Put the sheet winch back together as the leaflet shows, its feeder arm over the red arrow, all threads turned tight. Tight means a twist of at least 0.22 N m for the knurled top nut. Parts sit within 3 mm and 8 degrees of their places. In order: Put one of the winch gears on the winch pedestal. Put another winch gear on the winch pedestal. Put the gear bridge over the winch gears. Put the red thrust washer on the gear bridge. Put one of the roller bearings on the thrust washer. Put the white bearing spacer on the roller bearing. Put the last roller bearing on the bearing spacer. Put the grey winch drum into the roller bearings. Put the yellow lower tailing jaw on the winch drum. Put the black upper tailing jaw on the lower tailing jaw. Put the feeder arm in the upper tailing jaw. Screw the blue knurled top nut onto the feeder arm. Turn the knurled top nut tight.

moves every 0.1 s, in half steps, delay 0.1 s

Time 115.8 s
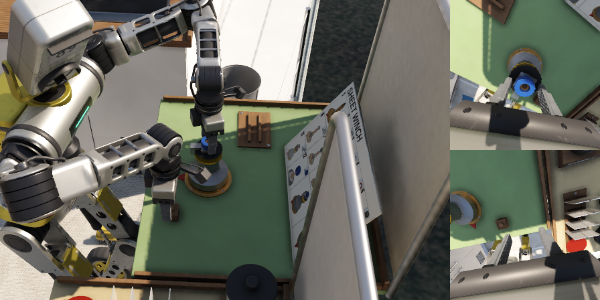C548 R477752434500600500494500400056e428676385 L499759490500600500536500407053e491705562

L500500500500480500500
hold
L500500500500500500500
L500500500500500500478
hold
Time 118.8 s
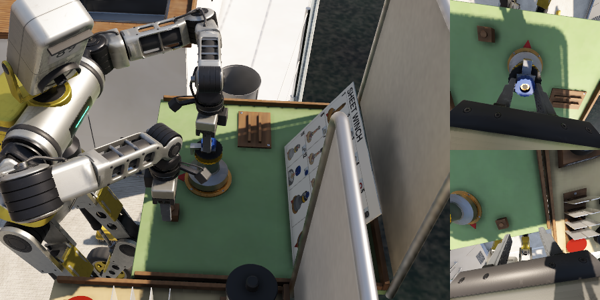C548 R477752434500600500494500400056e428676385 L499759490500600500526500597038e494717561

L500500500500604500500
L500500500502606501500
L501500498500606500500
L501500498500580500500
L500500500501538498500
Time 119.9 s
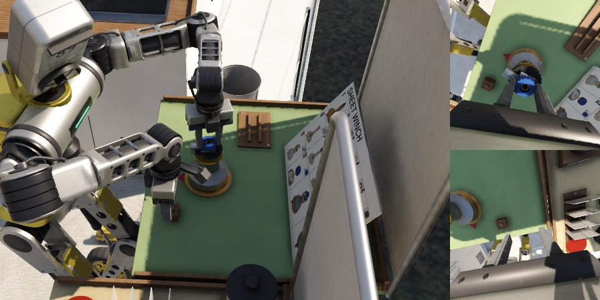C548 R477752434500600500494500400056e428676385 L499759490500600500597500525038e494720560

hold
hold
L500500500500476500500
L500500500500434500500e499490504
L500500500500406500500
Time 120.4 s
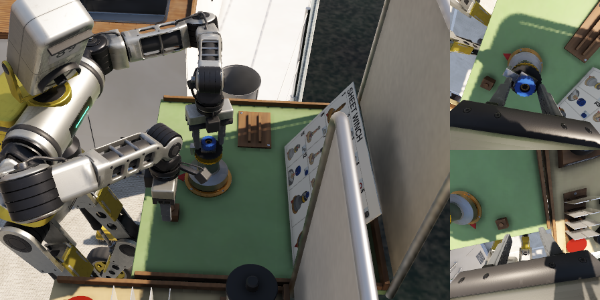C548 R477752434500600500494500400056e428676385 L499759490500600500595500531053e494720560

L500500500500398500500
L500500500500396500500
L500500500500394500500e497488501
L500500500500396500500
L500500500500396500500
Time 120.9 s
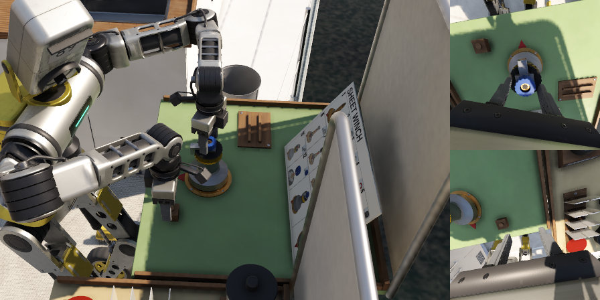C548 R477752434500600500494500400056e428676385 L499759490500600500531500595053e494717561

L500500500500396500500
L500500500500396500500
L500500500500396500500e497486501
L500500500500394500500
L500500500500394500500
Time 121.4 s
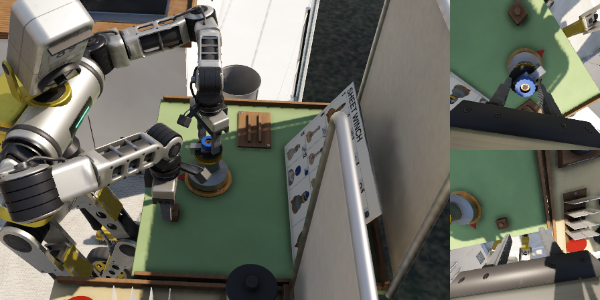C548 R477752434500600500494500400056e428676385 L499759490500600500439500579053e493715561

L500500500500396500500
L500500500501396498500
L500500500501396498500
L500500500500396500500e497486503
L500500500498396499500
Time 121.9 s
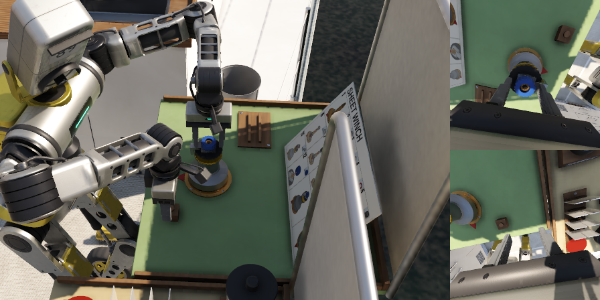C548 R477752434500600500494500400056e428676385 L499759490500600501400500493053e493712561

L500500500500396500500
L500500500500396500500
L500498500500394500500e496484500
L500500500500394500500
L500500500500396500500
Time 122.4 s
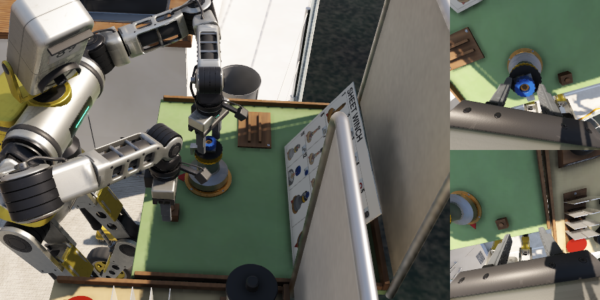C548 R477752434500600500494500400056e428676385 L499759490500600500451500413053e492709562

L500500500500396500500
L500500500500396500500
L500500500500396500500e496482500
L500500500500420500500
L500500500500460500500
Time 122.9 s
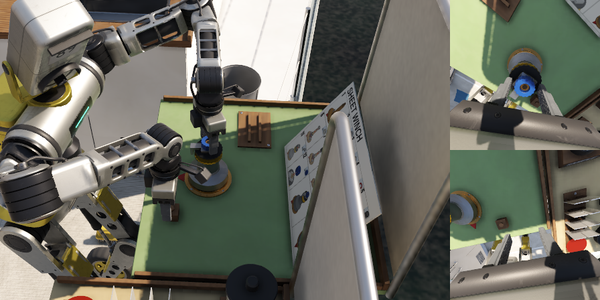C548 R477752434500600500494500400056e428676385 L499759490500600500545500411053e491705562

hold
hold
L500500500500502500477
hold
hold
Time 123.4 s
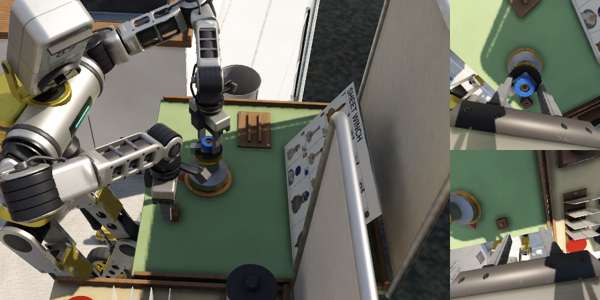C548 R477752434500600500494500400056e428676385 L499759490500600500560500420040e491704562

hold
L501500498500506500500
L501500498500544500500
L501500498500584500500
L500500500500602500500
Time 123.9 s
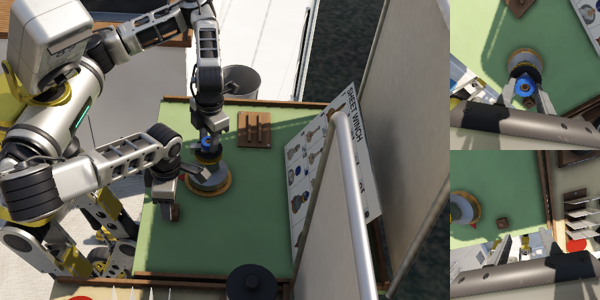C548 R477752434500600500494500400056e428676385 L499759490500600500548500412039e491705562

L500500500500604500500
L501500498500604500500
L501500498500604500500e503508499
L501500498500606500500
L501500498500606500500
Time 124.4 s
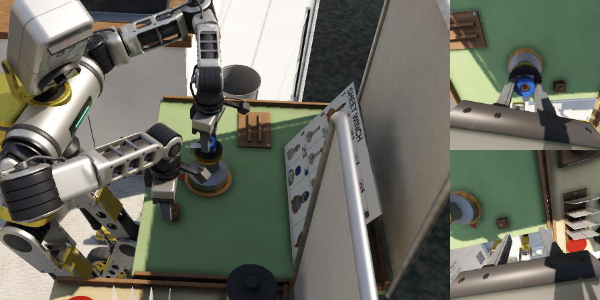C548 R477752434500600500494500400056e428676385 L499759490500600500465500406039e492709562

L500500500500604500500
L500500500500604500500
L501500498500606500500e501504496
L501500498500606500500
L501500498500604500500
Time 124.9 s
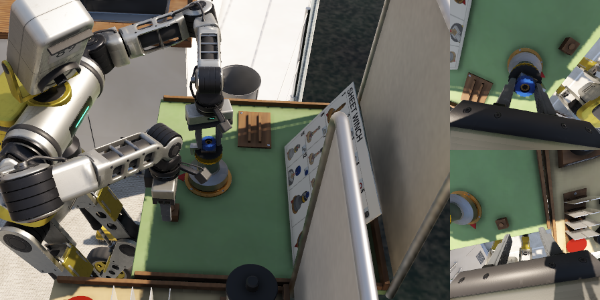C548 R477752434500600500494500400056e428676385 L499759490500600500401500488039e493712561

L500500500500604500500
L500500500500604500500
L501500498500604500500
L501500498500606500500
L501500498500606500500e501504496
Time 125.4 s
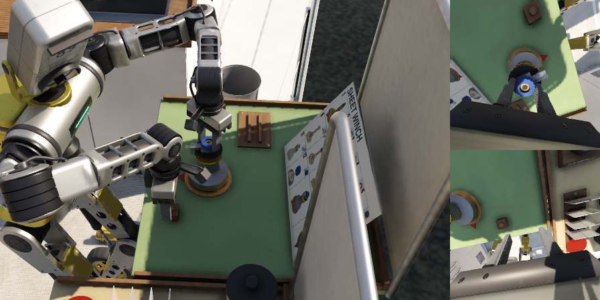C548 R477752434500600500494500400056e428676385 L499759490500600500427500568039e493715561

L501500498500604500500
L500500500500604500500
L501500498500606500500
L501500498500606500500
L501500498500604500500
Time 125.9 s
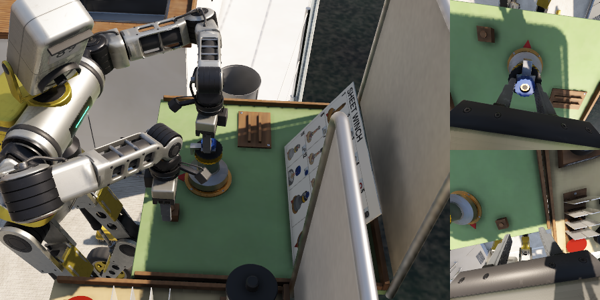C548 R477752434500600500494500400056e428676385 L499759490500600500517500599039e494717561

L501500498500604500500e501502498
L501500498500604500500
L501500498500598500500
L501500498500562500500
hold
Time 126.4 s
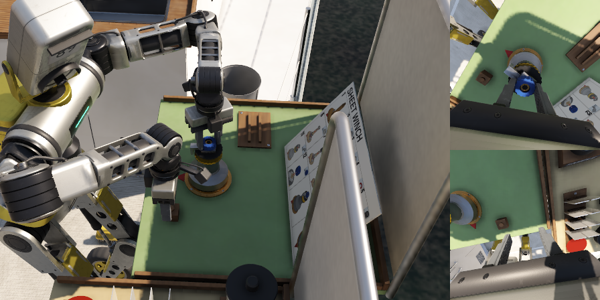C548 R477752434500600500494500400056e428676385 L499759490500600500594500534039e494719561

hold
L501500498500500500500
hold
L501500498500500500514
hold
hold
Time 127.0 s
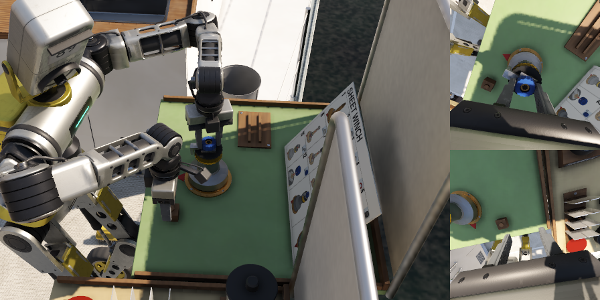C548 R477752434500600500494500400056e428676385 L499759490500600500597500524051e494720561

hold
L499500502500492500500
L500500500500456500500
L500500500500416500500
L500500500500398500500
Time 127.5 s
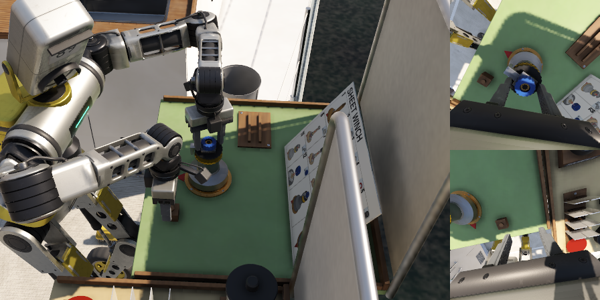C548 R477752434500600500494500400056e428676385 L499759490500600500589500545053e494719561

L500500500500396500500e498484499
L500500500500396500500
L500500500500396500500
L500500500500396500500
L500500500500396500500
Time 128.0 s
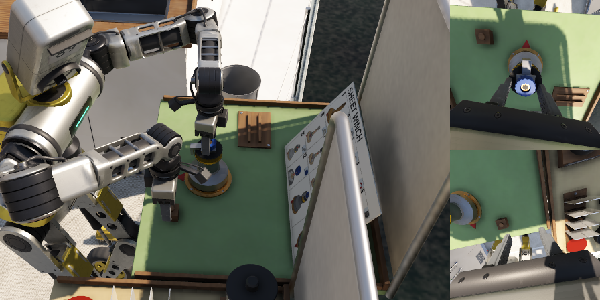C548 R477752434500600500494500400056e428676385 L499759490500600500522500597053e494717561

L500500500500396500500
L499500502500394500500e497486503
L500500500500394500500
L500500500500396500500
L500500500500396500500
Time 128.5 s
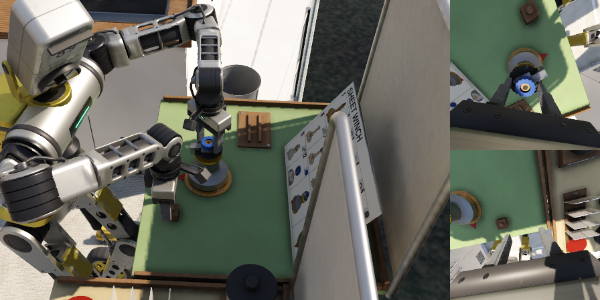C548 R477752434500600500494500400056e428676385 L499759490500600500431500572053e493714561

L500500500498396499500
L500500500498396499500
L500500500500396500500e497486503
L500500500500396500500
L500498500500396500500
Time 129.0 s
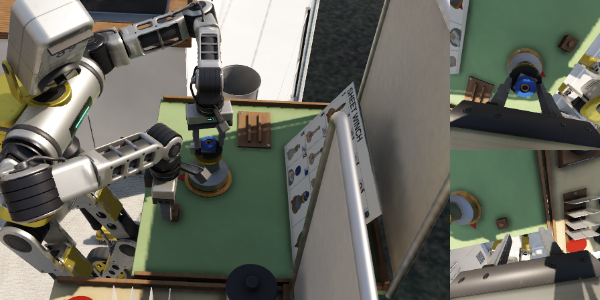C548 R477752434500600500494500400056e428676385 L499760490500600500401500483053e493712562

L500500500500394500500
L500500500500394500500
L500500500500396500500e496482500
L500500500500396500500
L500500500500396500500
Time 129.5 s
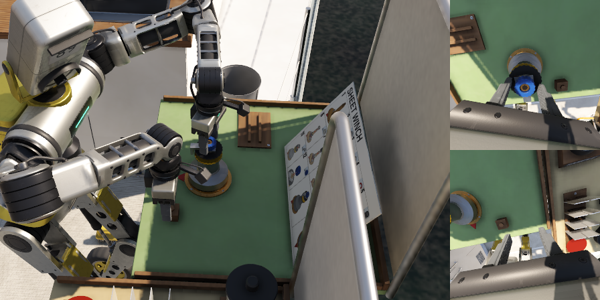C548 R477752434500600500494500400056e428676385 L499759490500600500459500409053e492709562

L500500500500396500500
L500500500500396500500
L500500500500402500500
L500500500500438500500
hold
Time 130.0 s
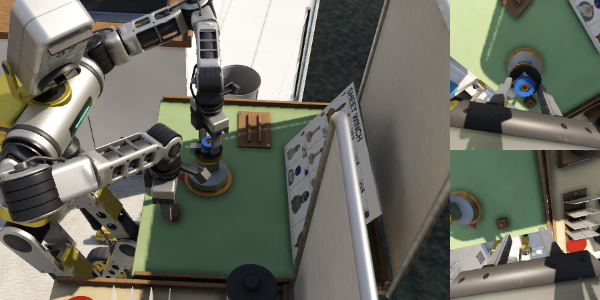C548 R477752434500600500494500400056e428676385 L499759490500600500556500417053e491706562

hold
hold
L500500500500500500478
hold
hold
hold
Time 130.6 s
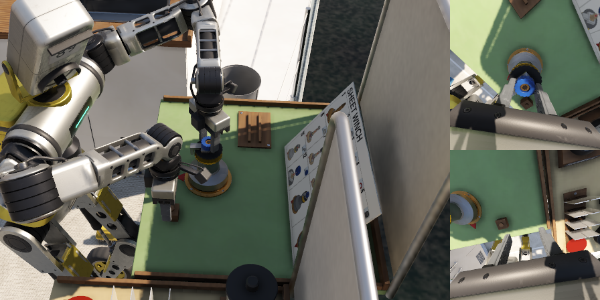C548 R477752434500600500494500400056e428676385 L499759490500600500560500420039e491706562

L501500498500524500500
L501500498500566500500e501500498
L501500498500594500490
L501500498500604500500
L500500500500606500500
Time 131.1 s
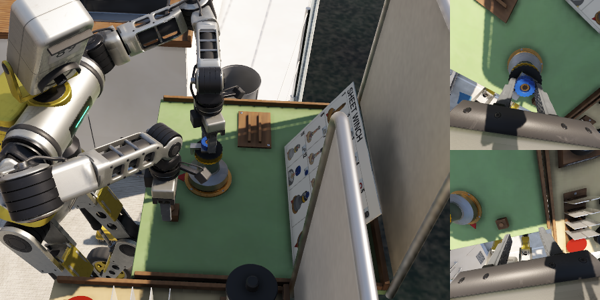C548 R477752434500600500494500400056e428676385 L499759490500600500522500403039e491706562

L500500500500606500500
L501500498500604500500
L501500498500604500500
L501500498500604500500e502508501
L500500500500604500500
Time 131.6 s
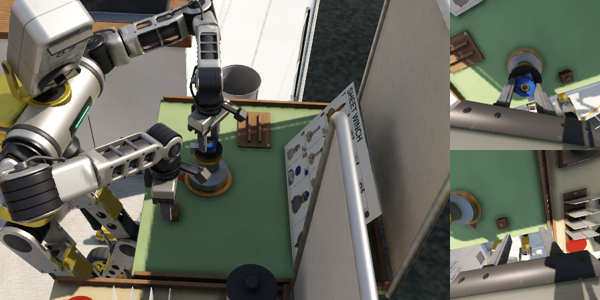C548 R477752434500600500494500400056e428676385 L499760490500600500431500427039e493711562

L500500500500606500500
L500500500500606500500
L501500498500604500500
L501500498500604500500e501502496
L500500500500604500500
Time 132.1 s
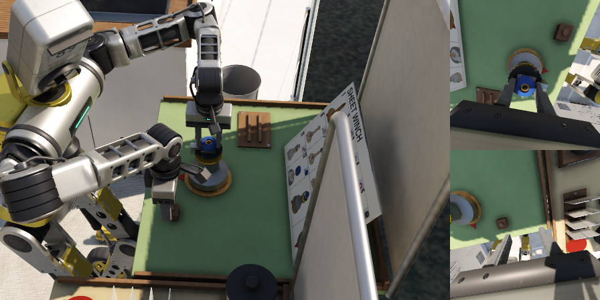C548 R477752434500600500494500400056e428676385 L499760490500600500400500507039e493714561

L500500500500604500500
L500500500500606500500
L501500498500606500500
L501500498500604500500
L501500498500604500500
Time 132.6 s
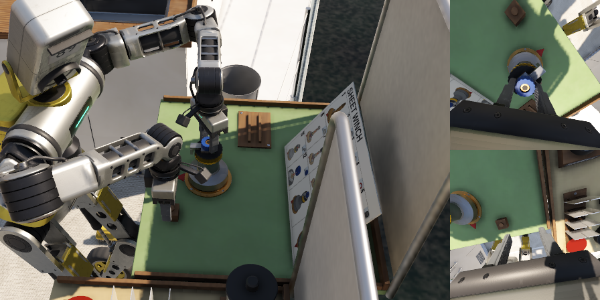C548 R477752434500600500494500400056e428676385 L499760490500600500451500587039e494716561

L501500498500606500500e501502498
L501500498500606500500
L501500498500604500500
L501500498500604500500
L501500498500604500500
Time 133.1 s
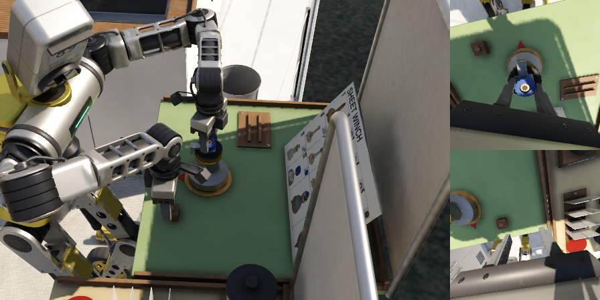C548 R477752434500600500494500400056e428676385 L499760490500600500553500585039e494718561

L500500500500606500500
L500500500500584500500
L499500502500544500500
L500500500500514500500
hold
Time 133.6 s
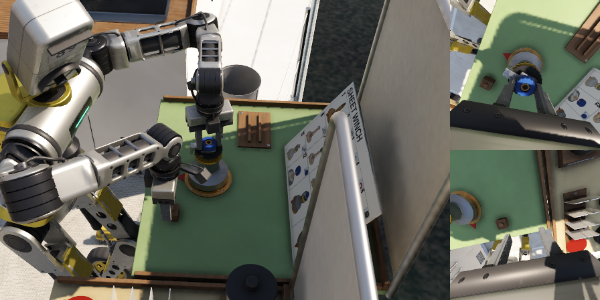C548 R477752434500600500494500400056e428676385 L499760490500600500596500526039e494720560

hold
L500500500500504500521
hold
hold
hold
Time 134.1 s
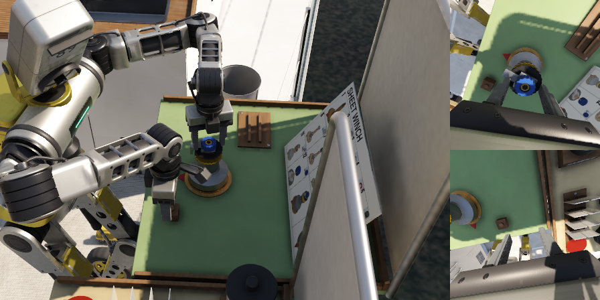C548 R477752434500600500494500400056e428676385 L499760490500600500597500524060e494720560

L500494500500498500500
L500484500500492500500
L501470503500486500500e497478501
L502456507500478500500
L505452526500470500500
L512460549500466500500
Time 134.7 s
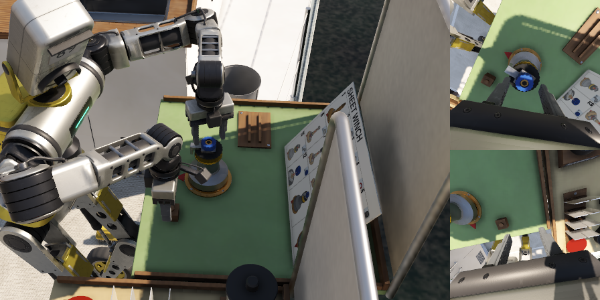C548 R477752434500600500494500400056e428676385 L500754491500600500594500534060e494716560

L520472573500466500500e470476564
L524482590500466500500e459476576
L526486597500464500500
L526490595502466501500
L522492579502472501500
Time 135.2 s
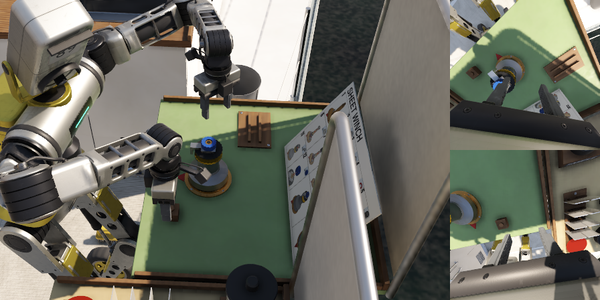C548 R477752434500600500494500400056e428676385 L504746508500600500580500560060e485712577

L514494554500480500500
L508496531500488500500
L503498514
hold
hold
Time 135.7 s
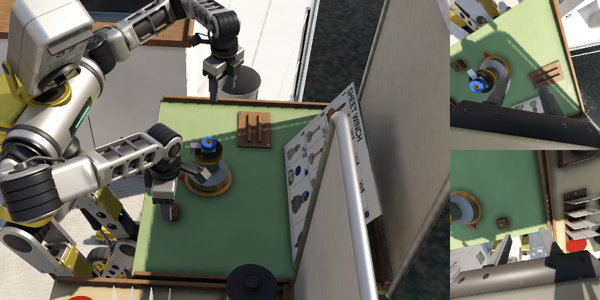C548 R477752434500600500494500400056e428676385 L508745524500600500567500575060e479714586

hold
hold
L501502498
hold
hold
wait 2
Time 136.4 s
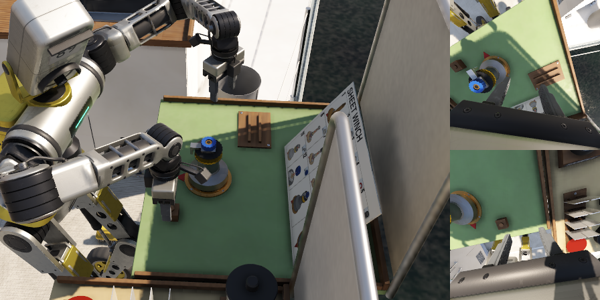C548 R477752434500600500494500400056e428676385 L508745524500600500567500574060e480714585

hold
hold
hold
hold
hold
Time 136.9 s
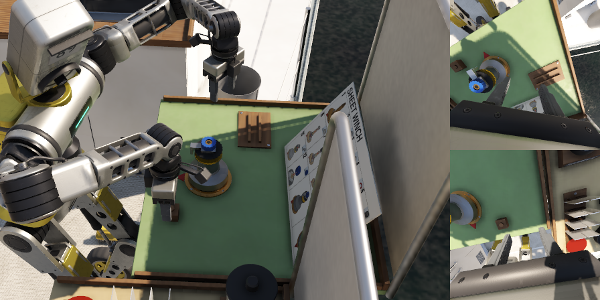C548 R477752434500600500494500400056e428676385 L508745524500600500567500574060e480714585

done
